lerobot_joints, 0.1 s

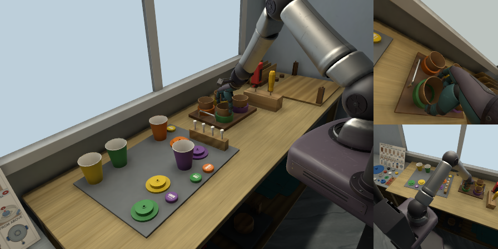R joints 3 57 -9 83 -106 -10 105, 688 -74 80, 0 -2 -100, 100 -3 0, 50, tips 15 4 124, 15 91 125, 6 46 63, -10 43 56, -22 42 51. Torso joints 730. Base. Camera -215 655 645, 76 -43 -49, -52 -85 -5
{"j1.pos": 3.0, "j2.pos": 57.4, "j3.pos": -9.3, "j4.pos": 82.9, "j5.pos": -105.7, "j6.pos": -9.6, "j7.pos": 105.1, "grip.pos": 52, "thumb_x.pos": 14.9, "thumb_y.pos": 3.5, "thumb_z.pos": 124.3, "index_x.pos": 15.0, "index_y.pos": 90.8, "index_z.pos": 125.4, "middle_x.pos": 6.2, "middle_y.pos": 45.5, "middle_z.pos": 62.6, "ring_x.pos": -9.9, "ring_y.pos": 43.0, "ring_z.pos": 56.0, "little_x.pos": -22.0, "little_y.pos": 42.0, "little_z.pos": 50.6, "t1.pos": 730.5, "forward.pos": 0.0, "left.pos": 0.0, "turn_left.pos": 0.0}

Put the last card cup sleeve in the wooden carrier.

{"j1.pos": 3.0, "j2.pos": 57.3, "j3.pos": -9.4, "j4.pos": 82.9, "j5.pos": -105.7, "j6.pos": -9.7, "j7.pos": 105.2, "grip.pos": 59, "thumb_x.pos": 15.0, "thumb_y.pos": -3.0, "thumb_z.pos": 124.3, "index_x.pos": 15.0, "index_y.pos": 97.3, "index_z.pos": 125.4, "middle_x.pos": 6.2, "middle_y.pos": 45.0, "middle_z.pos": 65.0, "ring_x.pos": -10.0, "ring_y.pos": 42.1, "ring_z.pos": 57.5, "little_x.pos": -21.8, "little_y.pos": 41.0, "little_z.pos": 52.6, "t1.pos": 730.4, "forward.pos": -0.1, "left.pos": -0.1, "turn_left.pos": 0.0}
